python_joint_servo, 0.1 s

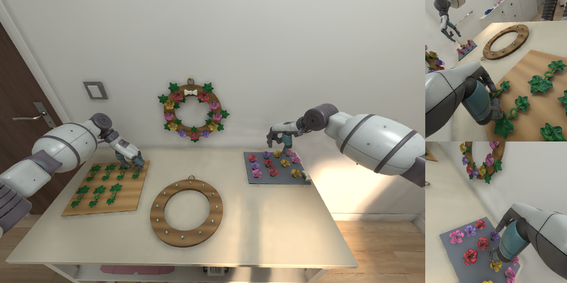R joints 82 53 -64 89 72 -54 2, 821 -296 137, 1 1 -100, 86 50 1, 34, tips 21 20 153, 22 95 154, 8 54 93. L joints 81 40 -57 49 101 -89 -100, 796 384 32, 1 0 -100, 21 98 0, 8, tips 24 -37 133, 26 -76 135, 8 -55 92. Torso joints 491. Base. Head 0 38. Camera 195 0 669, 79 0 -62, 0 -100 0
right.servo_j([1.440, 0.932, -1.125, 1.552, 1.261, -0.936, 0.031])
right.gripper.move(0.034)
right.move_thumb(0.021, 0.020, 0.153)
right.move_index(0.022, 0.095, 0.154)
right.move_middle(0.008, 0.054, 0.093)
left.servo_j([1.415, 0.690, -0.999, 0.857, 1.768, -1.558, -1.745])
left.gripper.move(0.008)
left.move_thumb(0.024, -0.037, 0.133)
left.move_index(0.026, -0.076, 0.135)
left.move_middle(0.008, -0.055, 0.092)
torso.move(0.491)
base.move(0.000, 0.000, 0.000)
head.move(0.000, 0.665)

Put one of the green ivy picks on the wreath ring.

right.servo_j([1.440, 0.932, -1.126, 1.554, 1.257, -0.937, 0.035])
right.move_middle(0.008, 0.055, 0.093)
left.servo_j([1.416, 0.689, -0.999, 0.855, 1.768, -1.558, -1.746])
left.move_thumb(0.024, -0.038, 0.133)
left.move_index(0.026, -0.077, 0.135)
left.move_middle(0.008, -0.055, 0.093)
